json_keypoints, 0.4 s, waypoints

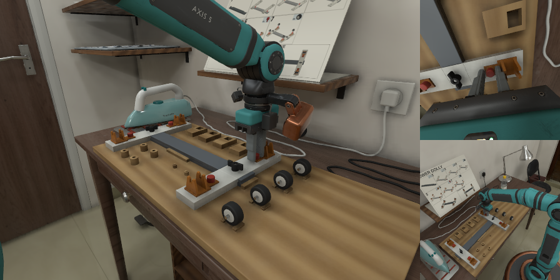R 615 165 813, 1 0 -100, 93 38 0, 24. Camera 315 -322 1084, 32 87 -38, 94 -35 -2
{"arm": {"points": [614.5, 164.8, 932.8, 595.0, 156.3, 812.7, 635.5, 172.8, 812.9]}}

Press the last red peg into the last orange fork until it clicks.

{"arm": {"points": [614.0, 164.4, 962.7, 594.4, 155.7, 842.7, 634.3, 172.0, 842.7]}}
